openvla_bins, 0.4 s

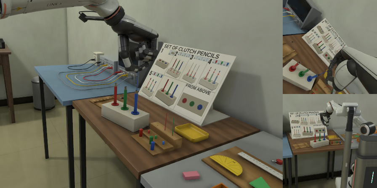R -4 -75 792, 16 95 25, 72 -29 63, 0, tips 25 56 154, 26 75 156, 10 63 94, -14 59 84, -31 58 76. Camera 388, 6 -95 -32

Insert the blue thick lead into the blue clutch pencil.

126 142 132 128 128 128 0 127 129 128 128 128 128 128 128 128 128 128 128 128 129 127
